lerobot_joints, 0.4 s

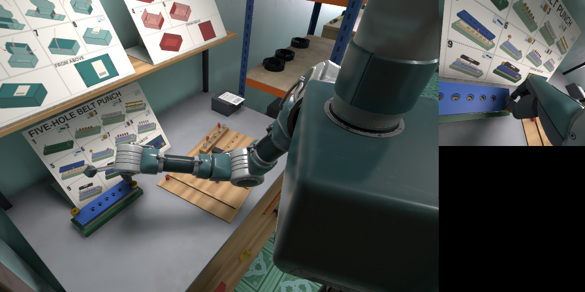R joints 21 15 -24 89 -13 -90 70, 576 -199 69, 1 1 -100, 64 -76 0, 0, tips 24 52 117, 16 58 126, 7 46 60, -10 44 54, -23 43 49. Torso joints 814. Base. Camera 141 264 736, 20 -73 -66, -96 -29 3
{"j1.pos": 21.3, "j2.pos": 15.3, "j3.pos": -24.1, "j4.pos": 89.3, "j5.pos": -12.9, "j6.pos": -89.7, "j7.pos": 69.8, "grip.pos": 0, "thumb_x.pos": 24.4, "thumb_y.pos": 52.5, "thumb_z.pos": 117.2, "index_x.pos": 15.6, "index_y.pos": 58.2, "index_z.pos": 126.4, "middle_x.pos": 7.0, "middle_y.pos": 45.9, "middle_z.pos": 60.1, "ring_x.pos": -10.4, "ring_y.pos": 43.7, "ring_z.pos": 53.8, "little_x.pos": -22.6, "little_y.pos": 43.2, "little_z.pos": 48.8, "t1.pos": 813.5, "forward.pos": 0.0, "left.pos": 0.0, "turn_left.pos": 0.0}

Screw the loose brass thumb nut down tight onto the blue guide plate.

{"j1.pos": 21.4, "j2.pos": 15.3, "j3.pos": -24.0, "j4.pos": 89.9, "j5.pos": -12.5, "j6.pos": -90.8, "j7.pos": 69.2, "grip.pos": 22, "thumb_x.pos": 15.4, "thumb_y.pos": 20.6, "thumb_z.pos": 123.7, "index_x.pos": 14.5, "index_y.pos": 73.0, "index_z.pos": 126.7, "middle_x.pos": 6.5, "middle_y.pos": 43.9, "middle_z.pos": 70.5, "ring_x.pos": -10.3, "ring_y.pos": 40.8, "ring_z.pos": 65.0, "little_x.pos": -21.0, "little_y.pos": 39.3, "little_z.pos": 57.1, "t1.pos": 813.4, "forward.pos": 0.1, "left.pos": -0.1, "turn_left.pos": 0.0}
